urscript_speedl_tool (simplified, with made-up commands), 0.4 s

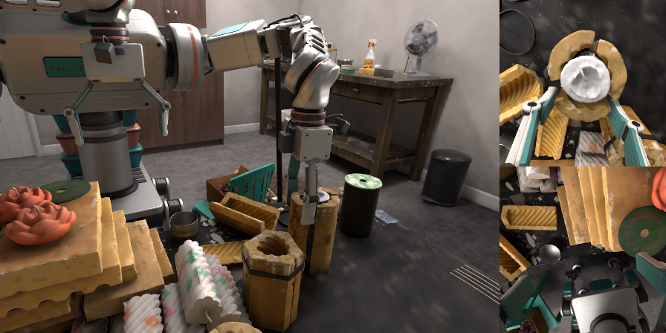R -248 185 584, 0 100 0, -89 0 -46, 144. L 112 316 564, 0 100 0, 25 0 -97, 76. Camera 1071, 1 38 93, 100 -2 0

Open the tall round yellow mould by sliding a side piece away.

right: speedl(in_tool([0.000, 0.000, 0.000, 0.00, 0.00, 0.00]), a=5)
right: rq_move(0)
left: speedl(in_tool([-0.015, 0.002, 0.000, 0.00, 0.00, 0.00]), a=5)
left: rq_move(141)
